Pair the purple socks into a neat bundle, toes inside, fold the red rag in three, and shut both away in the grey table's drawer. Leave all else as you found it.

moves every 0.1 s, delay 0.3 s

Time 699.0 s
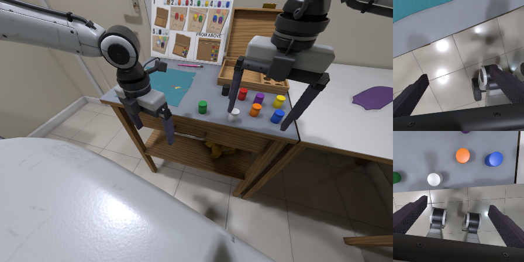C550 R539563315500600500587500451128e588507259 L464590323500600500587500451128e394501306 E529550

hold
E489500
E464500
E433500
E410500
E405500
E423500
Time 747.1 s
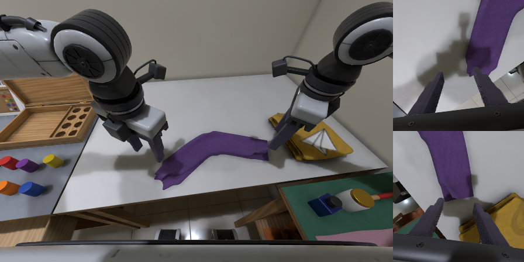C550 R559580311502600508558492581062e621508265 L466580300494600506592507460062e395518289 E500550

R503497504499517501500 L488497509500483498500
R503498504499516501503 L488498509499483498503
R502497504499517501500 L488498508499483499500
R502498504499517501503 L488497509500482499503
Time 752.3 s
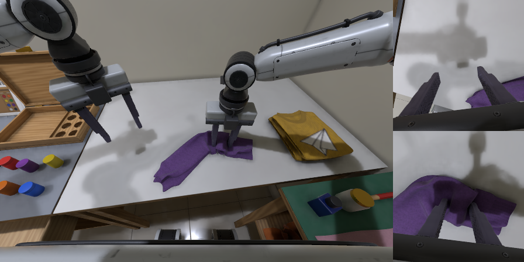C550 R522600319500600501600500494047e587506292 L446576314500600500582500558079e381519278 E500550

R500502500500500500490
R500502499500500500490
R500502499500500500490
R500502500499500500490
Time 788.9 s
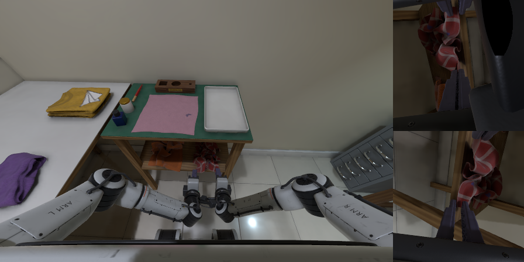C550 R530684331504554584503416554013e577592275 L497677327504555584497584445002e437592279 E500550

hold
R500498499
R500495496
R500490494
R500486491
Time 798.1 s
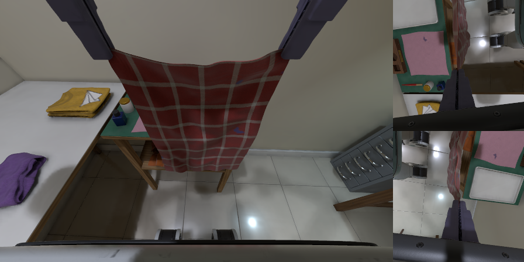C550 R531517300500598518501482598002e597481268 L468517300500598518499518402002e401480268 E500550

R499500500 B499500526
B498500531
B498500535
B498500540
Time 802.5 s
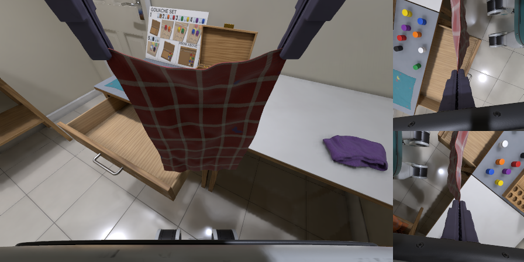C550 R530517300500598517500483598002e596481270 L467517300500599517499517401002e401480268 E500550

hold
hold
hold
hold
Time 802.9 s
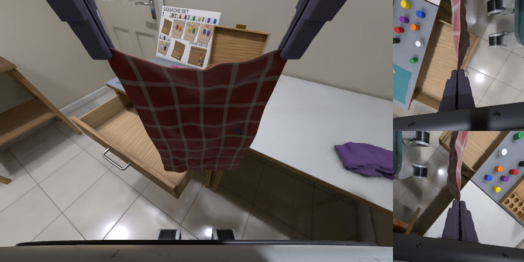C550 R531517300500598517500483598002e597481269 L468517300500599517499517401002e402480269 E500550

hold
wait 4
R495501503501502500500 L496500507501502500500
R490501507501504501500 L493501515501504501500
R484502513502506501500 L488503526502506501500e496504501
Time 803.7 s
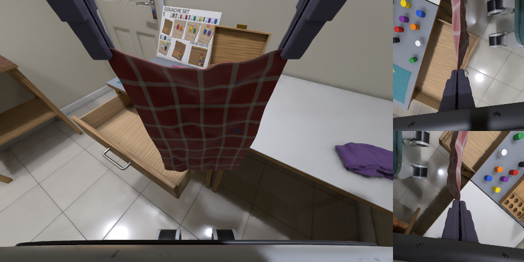C550 R531517300500598517500483598002e597481269 L468517300500599517499517401002e402480269 E500550

R479504517503509501500 L484504536504509501500e494503499
R474504519504511502500 L480503542505511502500e493508503
R473503521505511502500 L479503544505511502500e494511508
R473504522504511502500 L479504545504511502500e496512509
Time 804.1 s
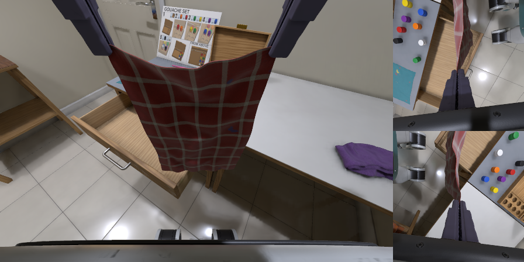C550 R527518303500598519506481598002e593480270 L465518307500598518494518402002e401481270 E500550

R473504521504512503500 L480504545504512502500e497511509
R473504521505512503500 L480504545505512502500
R473503520505511502500 L480503544505511502500
R473503520504511502500 L480504544505511502500
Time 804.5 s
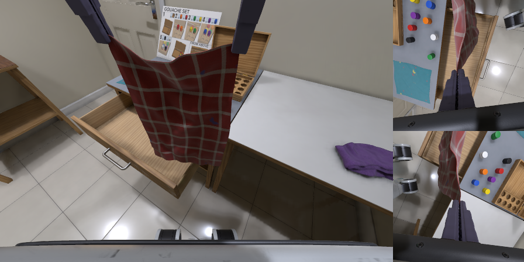C550 R515519312502597524523476594002e582477274 L456519326501597524477523406002e398485273 E500550

R474504521504512502500 L481504545505512502500
R477507522505511502500e471500503 L483506544505511501500e504508509
R480510522505509501500e474501503 L486509542506510500500
R489517525505507499500e481505506 L493517538506507499500
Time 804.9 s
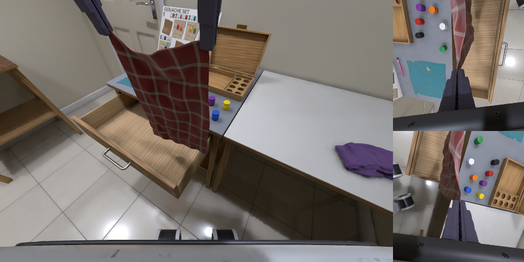C550 R503521321504595530540471587002e569476277 L447521346503596529460528413002e399491278 E500550

R498525527504504497500e488509510 L501525535505504497500
R504530528504502496500e494512511 L506530532504502496500e500522514
R507531526504501496500e496512511 L508530527504501495500e499522512
R506524520503500496500e497509508 L507524520503501496500
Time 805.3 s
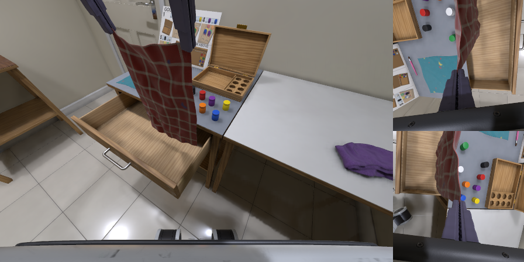C550 R495528333509593536553465577002e557479280 L441528366509593536448535422002e401497284 E500550

R505515513 L504515513502501497500
R502507506501500499500 L503507506
R501502501
hold
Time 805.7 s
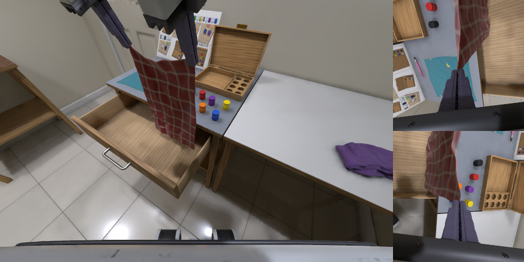C550 R497538342515591539551459575002e555482283 L444538376514591539448540425002e401503287 E500550

L500499499
hold
hold
R499501498 L499501498
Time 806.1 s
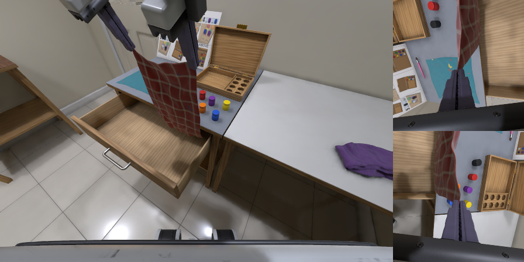C550 R498540344516590540551458575002e555483284 L445540378516590540449542425002e401504288 E500550

R497502496499500500500 L497502496499500500500
R495504492498500500500 L495504492498500501500
R494506489497500501500 L493506489497500501500
R492508487496500501500 L492508487497500501500
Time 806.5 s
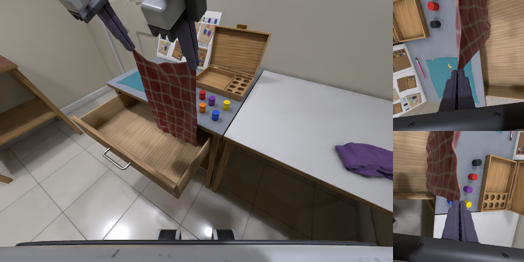C550 R498541344515590540551458575002e555483284 L444541377516590540449542425002e400504288 E500550

R491509487496500501500 L492509486496500500500
R491511486497500500500 L491511486496500500500
R491512484497500500500 L491512485496500500500
R489513482496500501500e495501500 L490514482496500501500
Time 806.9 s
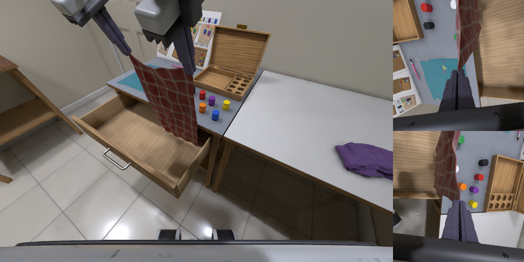C550 R495543339515592536551462577002e554484285 L442543373515592536448539424002e397505286 E500550

R488515481496500501500e495501500 L488516481496500501500
R488518480495500501500e494504502 L487518480495499501500
R486520479494500502500 L486519478495499501500
R486520479495500502500 L486520478494500502500
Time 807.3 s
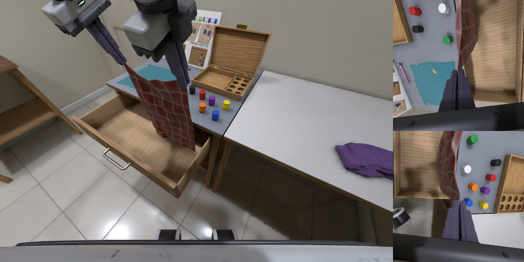C550 R490549331514594531552467579002e551485285 L437549365514594531448533421002e390508282 E500550

R487521478495500501500 L487521478494500502500e488505490
R488521479494500501500 L488521479494500501500e489505490
R488519481494500501500 L489518481495500501500
R491514486496500501500 L491514486496501500500
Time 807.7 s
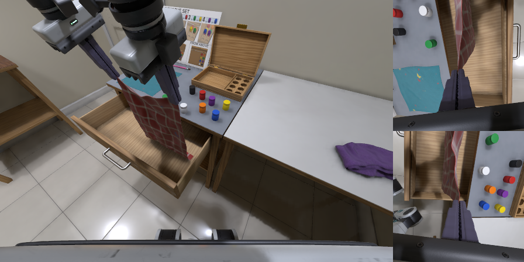C550 R485557323512596524552473581002e549487287 L431556357512596524448527419002e385511279 E500550

R495509491497500501500 L494509491497500500500
R498504496 L498505496
R499501499 L500502499499500501500
hold
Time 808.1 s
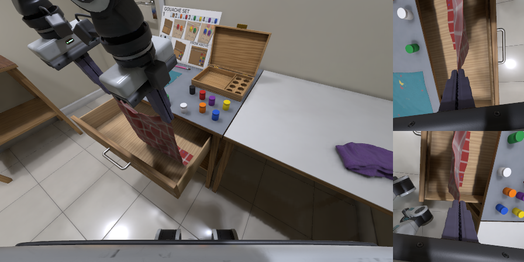C550 R480564315511598517552480583002e546490288 L426564349511598518448521417002e380514275 E500550

hold
hold
L500499500
hold
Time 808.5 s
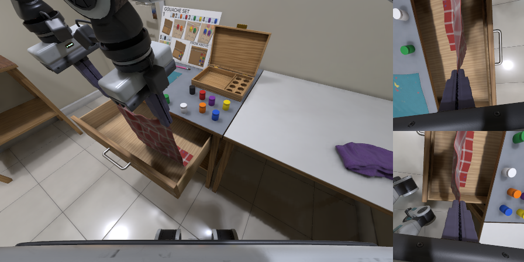C550 R479566314510598516553481583002e546491289 L426566348510598516448519417002e380514275 E500550

hold
hold
R502504497 L502505498
R505510496 L505511496
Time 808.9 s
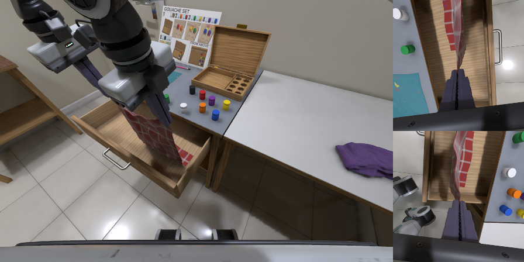C550 R479566314510598516552481583002e546491289 L426566348510598516448519417002e380514275 E500550

R509518500501500500500e507501503 L509518499501500499500
R513525506502500499500e506503504 L512524506502500498500
R515530514504500497500 L514529514504500497500
R515532521506500496500 L515532521506500496500
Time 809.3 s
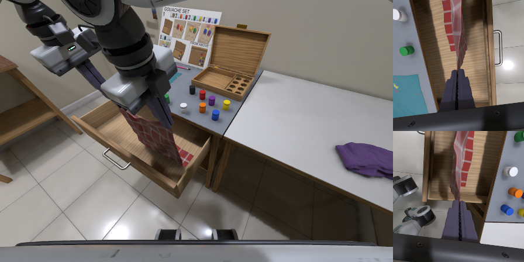C550 R480568313510598516552481583002e547491289 L427568347510598516448519417002e380515274 E500550

R514532523507500496500 L515532524508500496500
R514532523508500496500 L515532524508500496500
R514532523508500495500e492510504 L515532523508500495500e503513506
R514533523508500495500e490511503 L514533523508500495500e503513506
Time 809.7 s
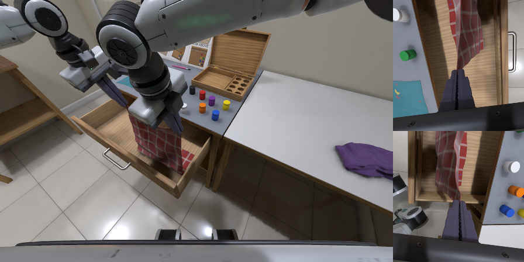C550 R486580319514597522552474582002e548494292 L433580352514597521449525418002e380520277 E500550

R514532524508500496500e490513504 L513533523508500495500e504516507
R515532523507499496500e494520508 L514532524508500495500e506518508
R514530522507500496500e500528512 L513531523508500496500e507517508
R512529520507500496500e502533513 L513529520508500496500
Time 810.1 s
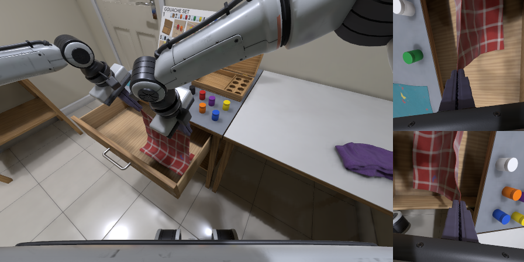C550 R493595329521592533549461578002e545499294 L439595363520593532451538421002e382526280 E500550

R510521516506500497500e501526509 L509521515506500497500
R506513510504500498500e501516505 L506513510504500498500
R503506505e501510503 L503506505
hold
